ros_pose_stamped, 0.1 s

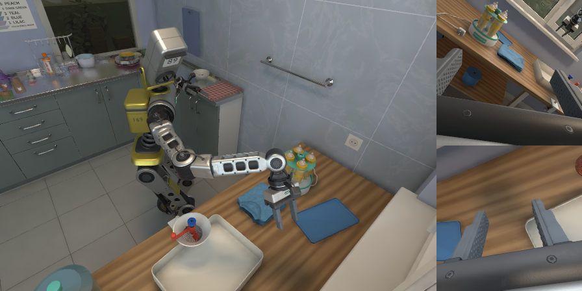R 477 -668 336, 21 -45 -87, -91 -42 0, 55. L 253 306 305, 62 -78 -7, -70 -59 40, 110. Base. Camera 187 -1078 988, 11 78 -62, 99 -11 3
right_pose: {position: {x: 0.4768, y: -0.6681, z: 0.3363}, orientation: {x: 0.814, y: -0.521, z: 0.216, w: 0.139}}
right_gripper: {position: 0.0546}
left_pose: {position: {x: 0.2525, y: 0.3062, z: 0.3050}, orientation: {x: 0.710, y: -0.176, z: 0.542, w: 0.415}}
left_gripper: {position: 0.1100}
base: {forward: 0.0000, left: 0.0000, turn_left: 0.000}

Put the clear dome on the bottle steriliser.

right_pose: {position: {x: 0.4769, y: -0.6679, z: 0.3365}, orientation: {x: 0.814, y: -0.521, z: 0.216, w: 0.139}}
left_pose: {position: {x: 0.2524, y: 0.3064, z: 0.3049}, orientation: {x: 0.710, y: -0.175, z: 0.542, w: 0.414}}
base: {forward: -0.0273, left: 0.0019, turn_left: -0.124}
